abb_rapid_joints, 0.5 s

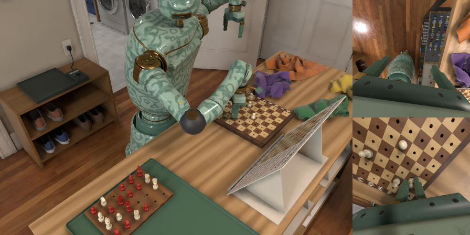R joints 93 31 -70 115 133 -135 101, 477 -109 829, -1 0 -100, 50 -87 0, 16. L joints 125 113 -69 140 -136 161 -157, 263 428 946, 0 0 -100, 89 -46 1, 110. Torso joints 152. Base. Camera 742 -1084 1630, -38 67 -64, 88 47 -3
T_ROB_R: MoveAbsJ [93.3,31.0,-70.5,115.4,133.5,-134.7,101.4], vmax, fine, tool0;
T_ROB_R: g_MoveTo 16.4;
T_ROB_L: MoveAbsJ [124.7,113.2,-68.5,140.2,-135.7,160.7,-156.8], vmax, fine, tool0;
T_ROB_L: g_MoveTo 110.0;
Set_torso [151.9];
Set_base [0.0,0.0,0.0];

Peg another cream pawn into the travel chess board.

T_ROB_R: MoveAbsJ [89.2,30.7,-69.3,115.6,130.1,-135.5,101.0], vmax, fine, tool0;
T_ROB_R: g_MoveTo 0.4;
T_ROB_L: MoveAbsJ [124.8,113.2,-68.7,140.2,-135.7,160.6,-156.7], vmax, fine, tool0;
